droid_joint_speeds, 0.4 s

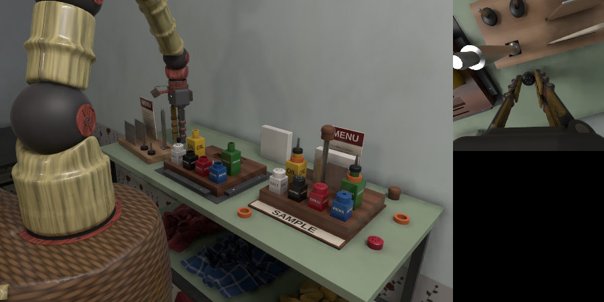R joints -21 24 34 76 -1 45 53, 626 232 45, 2 0 -100, 52 85 1, 30. Torso joints 213. Base. Camera -282 -547 460, 78 50 -37, 54 -84 1

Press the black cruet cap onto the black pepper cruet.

[0.11, -0.43, 0.01, 0.31, -0.12, -0.01, -0.20, 0.84, 0.000, 0.000, 0.000, 0.000]
